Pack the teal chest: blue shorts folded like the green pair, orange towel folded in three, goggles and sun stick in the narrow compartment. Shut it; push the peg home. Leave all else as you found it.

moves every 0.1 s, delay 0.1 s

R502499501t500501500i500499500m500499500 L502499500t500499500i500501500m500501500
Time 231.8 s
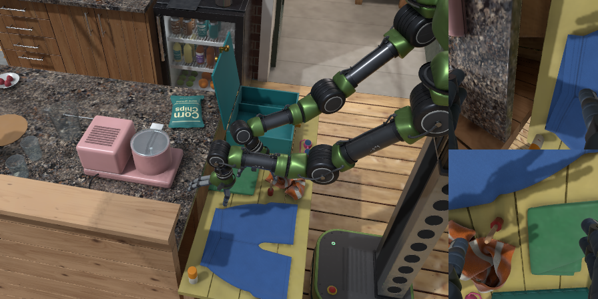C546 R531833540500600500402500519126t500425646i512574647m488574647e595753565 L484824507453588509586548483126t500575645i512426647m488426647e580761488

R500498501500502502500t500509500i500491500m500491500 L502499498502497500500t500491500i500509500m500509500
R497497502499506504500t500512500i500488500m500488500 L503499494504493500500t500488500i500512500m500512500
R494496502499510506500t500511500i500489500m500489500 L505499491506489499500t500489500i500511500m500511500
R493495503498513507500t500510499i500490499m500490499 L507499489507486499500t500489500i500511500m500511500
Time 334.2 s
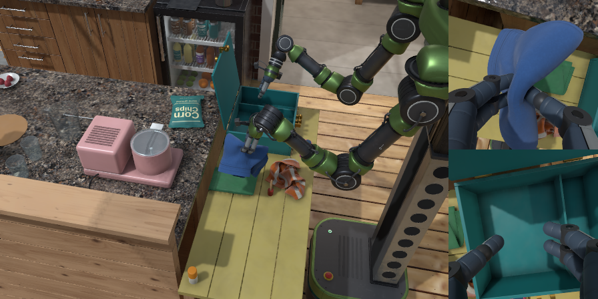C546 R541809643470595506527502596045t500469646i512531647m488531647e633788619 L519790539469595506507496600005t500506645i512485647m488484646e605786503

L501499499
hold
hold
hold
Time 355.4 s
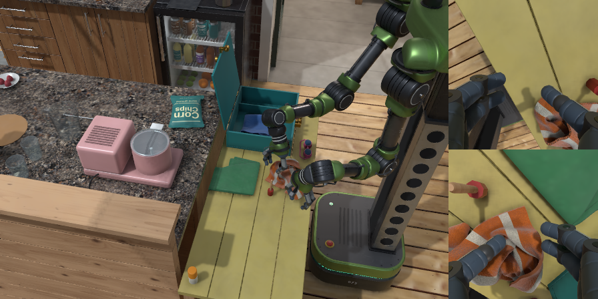C546 R551845563486599503438489578040t500471645i512528647m488528647e621796620 L571841513500600500425500566041t500530645i512472646m488472647e653816543

R502511494498498493500
R501517491498498490500
R501519492498497489500
R501521494498498492500
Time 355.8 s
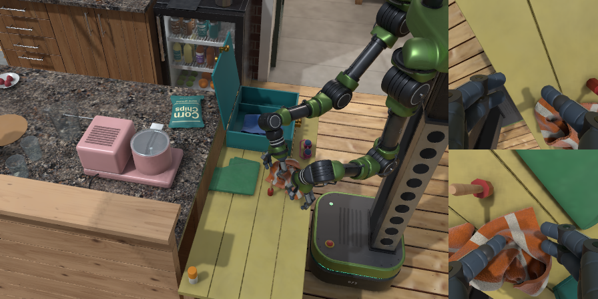C546 R551849561495600501436495577040t500471645i512528647m488528647e618793618 L571841513500600500425500566041t500530645i512472646m488472647e653816543

R502521497
R502521499
R502519499
R502513500
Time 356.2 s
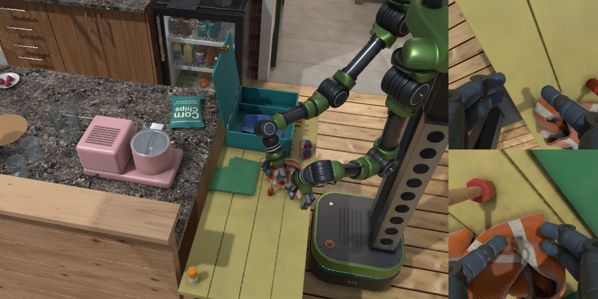C546 R551857559500600500435500576040t500471645i512528647m488528647e614788616 L571841513500600500425500566041t500530645i512472646m488472647e653816544

hold
hold
hold
hold
R501500501
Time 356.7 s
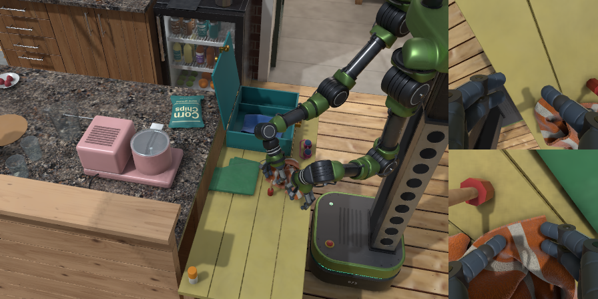C546 R551860559500600500435500576040t500471645i512528647m488528647e613788616 L571841513500600500425500566041t500530645i512472646m488472647e653816544

R501501500
R501502500
R501503500
R501503501
R501503501
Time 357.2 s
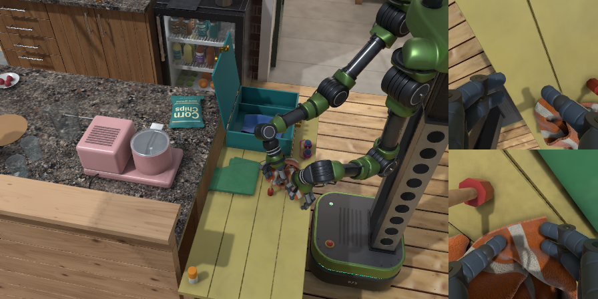C546 R551860559500600500435500576040t500471645i512528647m488528647e613787616 L571841513500600500425500566041t500530645i512472646m488472647e653816544

R501503501
R501503501
R501503501
R501503501
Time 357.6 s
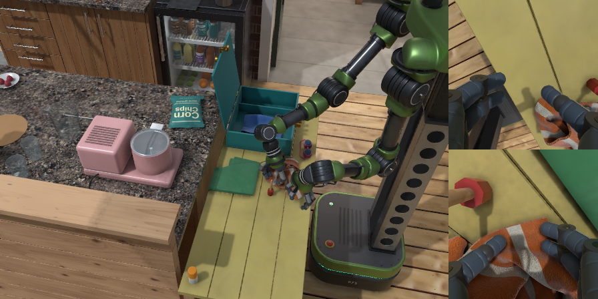C546 R551862559500600500435500576040t500471645i512528647m488528647e613787615 L571841513500600500425500566041t500530645i512472646m488472647e653816544

Ri500500499
Rm500500499
hold
hold
hold
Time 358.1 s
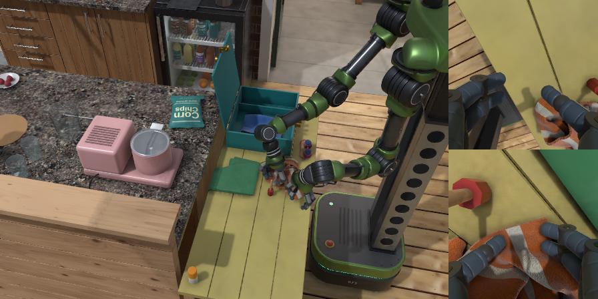C546 R551862559500600500435500576040t500471645i512528646m488528646e612787615 L571841513500600500425500566041t500530645i512472646m488472647e653816543

Rm500500501
Ri500501501
hold
R502502501
hold
Rt500500501
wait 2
Rt500506500i500495500m500495500
hold
Rt500506500m500495500
R502502501t500506500i500495500m500495500
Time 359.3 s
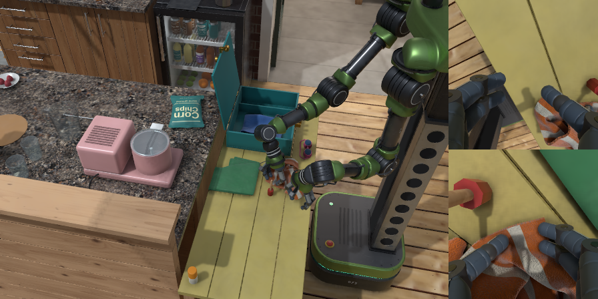C546 R551862559500600500435500576033t500475646i512525646m488525647e612787615 L571841513500600500425500566041t500530645i512472646m488472647e653816543

Rt500506500i500495500m500495500
Rt500506500m500495500
Rt500506500i500495500m500495500
Rt500506500i500496500m500495500
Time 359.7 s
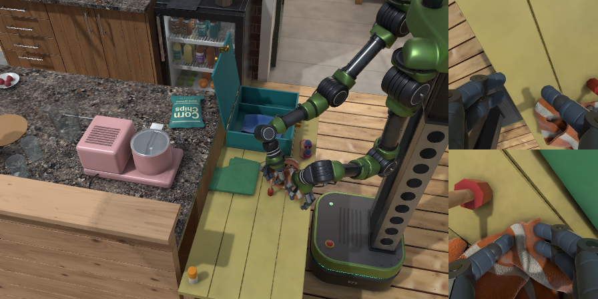C546 R551862559500600500435500576022t500481646i512520646m488520647e612787615 L571841513500600500425500566041t500530645i512472646m488472647e653816543

Rt500506500i500496500m500495500
Rt500506500i500496500m500495500
Rt500506500i500496500m500495500
Rt500506500i500496500m500495500
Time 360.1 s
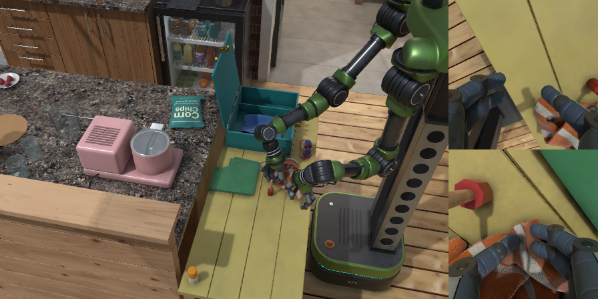C546 R551862559500600500435500576011t500487646i512516646m488515646e612787615 L571841513500600500425500566041t500530645i512472646m488472647e653816543

Rt500506500i500495500m500495500
Rt500504500i500495500m500495500
Rt500500499i500495500m500494500
Ri500494500m500493499
R502502502t500500499i500494499m500497499
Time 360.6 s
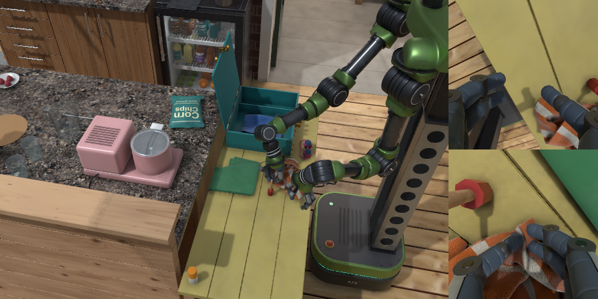C546 R551862559500600500435500576004t500490646i512512647m488512648e612787615 L571841513500600500425500566041t500530645i512472646m488472647e653816543

Ri500493500
Rt500501500i500493499
Ri500493499
Rt500506498i500494497m500495498
R502503501t500517492i500486493m500486494
Rt500526485i500479488m500479489
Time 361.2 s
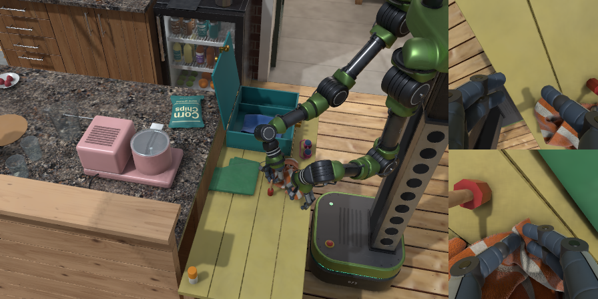C546 R551862559500600500435500576003t500489646i512507648m488511647e613787615 L571841513500600500425500566041t500530645i512472646m488472647e653816543

R502502501t500527483i500476487m500477488
Rm500478489
Ri500477488
hold
R503502501
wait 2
R502503501
hold
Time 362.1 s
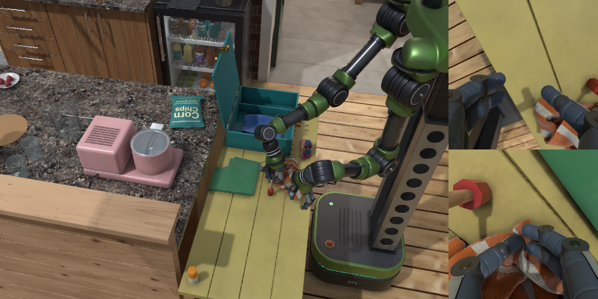C546 R551862559500600500435500576000t500491645i512507647m488508646e613787615 L571841513500600500425500566041t500530645i512472646m488472647e653816543

R502502501
hold
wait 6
R502497502 L502500506500498501500
R502492504 L502502512500496501500
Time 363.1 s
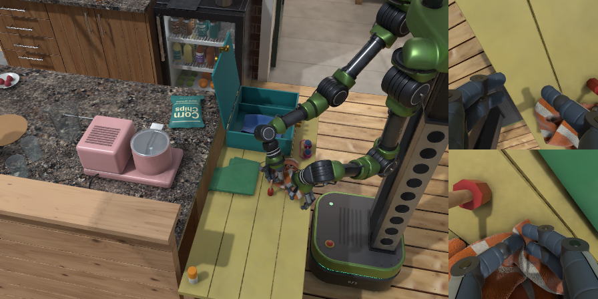C546 R551862559500600500435500576000t500491645i512507647m488508646e612787615 L571841513500600500425500566041t500530645i512472646m488472647e653816543

R502486506 L503503517500494500500
R502482507 L503504520500493500500
R502481509 L503504521500492501500
R501481510501501500500 L503505522500492501500
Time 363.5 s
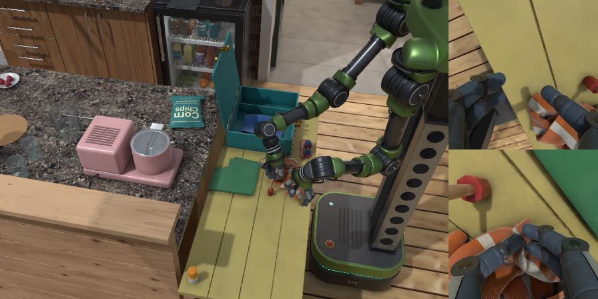C546 R551858561500600500435500576000t500491645i512507647m488508646e614789617 L571842519500600500420500560041t500530645i512472646m488472647e657816545

R500481511501502501500 L503505522500492501500
R500483512501503502500 L503506522500492500500
R499484513500503502500 L502506521500492500500
R499485514500504502500 L502506520500492500500
